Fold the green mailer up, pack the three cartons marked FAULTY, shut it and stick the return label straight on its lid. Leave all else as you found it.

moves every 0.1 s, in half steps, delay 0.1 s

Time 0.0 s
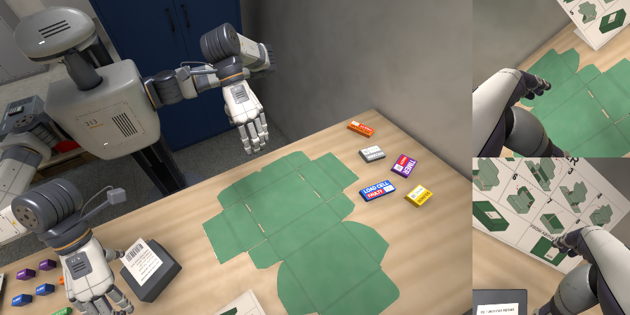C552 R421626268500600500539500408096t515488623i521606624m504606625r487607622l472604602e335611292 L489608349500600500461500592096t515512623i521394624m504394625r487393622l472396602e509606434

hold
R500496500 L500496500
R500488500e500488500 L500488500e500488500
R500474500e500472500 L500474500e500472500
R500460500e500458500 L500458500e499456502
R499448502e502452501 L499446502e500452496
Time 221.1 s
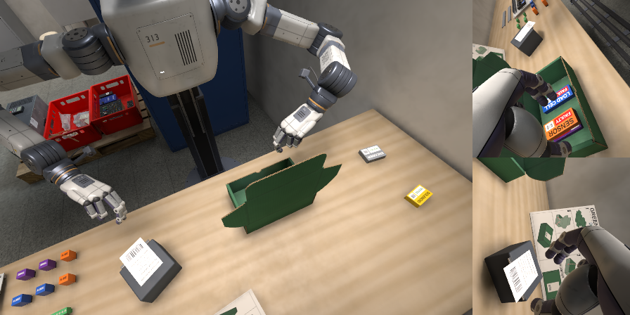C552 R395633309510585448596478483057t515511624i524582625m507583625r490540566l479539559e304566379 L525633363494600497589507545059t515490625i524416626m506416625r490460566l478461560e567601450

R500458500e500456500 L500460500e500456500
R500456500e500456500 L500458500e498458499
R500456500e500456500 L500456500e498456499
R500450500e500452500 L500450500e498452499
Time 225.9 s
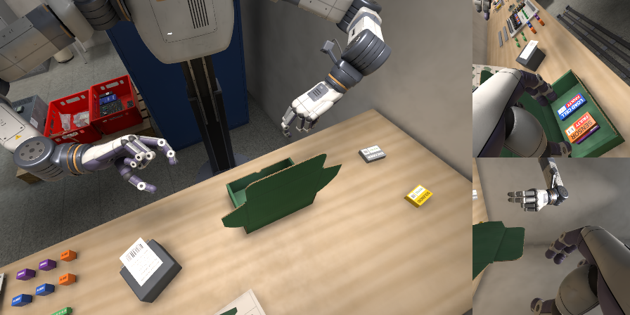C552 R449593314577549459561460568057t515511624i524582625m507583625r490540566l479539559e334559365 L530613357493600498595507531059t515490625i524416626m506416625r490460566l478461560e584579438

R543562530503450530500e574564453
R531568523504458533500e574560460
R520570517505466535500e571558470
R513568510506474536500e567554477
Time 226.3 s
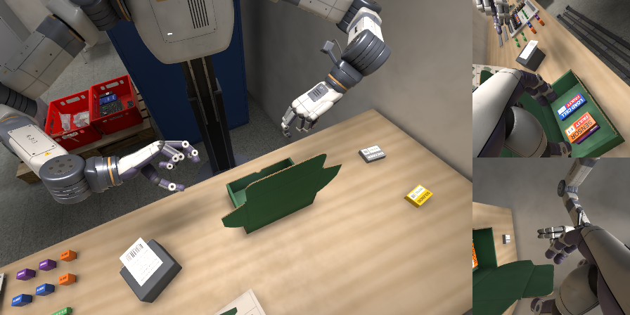C552 R457605320575564486543468584057t515511624i524582625m507583625r490540566l479539559e348571356 L530613357493600498595507531059t515490625i524416626m506416625r490460566l478461560e584579438

R506562506506482536500e560548484
R502554504506486534500e553542489
R501544503504490528500e545534494
R499536502506494522500e534526497
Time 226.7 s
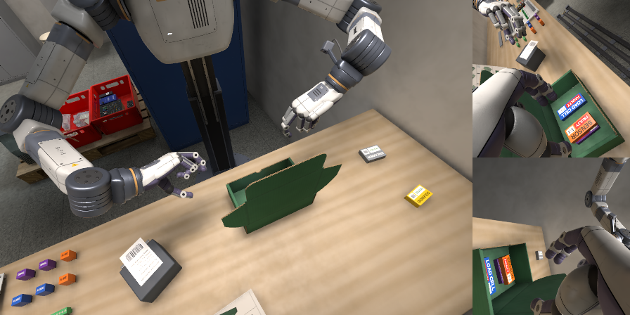C552 R457617322560580497539474588057t515511624i524582625m507583625r490540566l479539559e360580352 L530613357493600498595507531059t515490625i524416626m506416625r490460566l478461560e584579438

R497524501503498515500e522516499
R497514501502498508500e512510500
hold
hold
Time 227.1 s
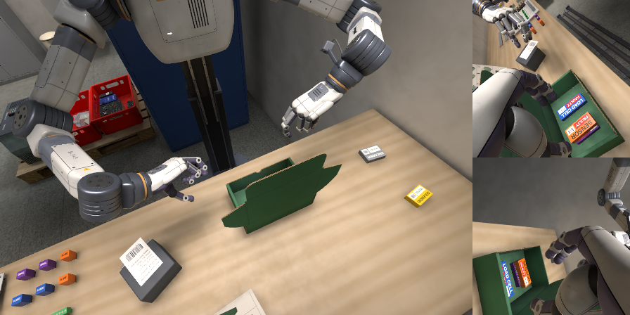C552 R457622322552585500539476589057t515511624i524582625m507583625r490540566l479539559e365584352 L530613357493600498595507531059t515490625i524416626m506416625r490460566l478461560e584579438

hold
hold
hold
R501500498
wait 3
R529524475 L529520494483520506500t500498500i500501500m500501500
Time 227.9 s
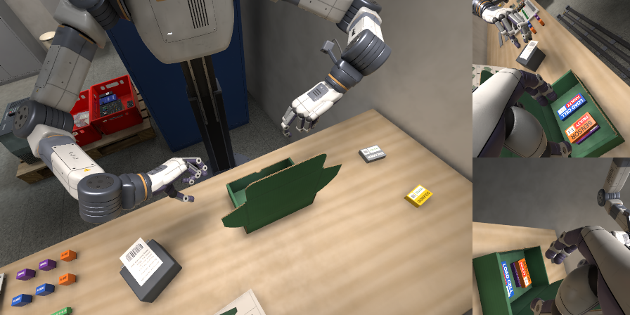C552 R457622322552585500539475589057t515511624i524582625m507583625r490540566l479539559e366584352 L530613357493600498595507531059t515490625i524416626m506416625r490460566l478461560e584579438

R556546452499502502500 L557540490467540513500t501493500i500503500m500504500r500500499l501500498
R568550436 L581556485455552518500t500498500i500501500m500502500r499500500l501500500
R561534432499504502500 L585556482455554518500t500502500m501500500r500500501
R548520431500506500500 L585556482453556517500r500500501l500500501
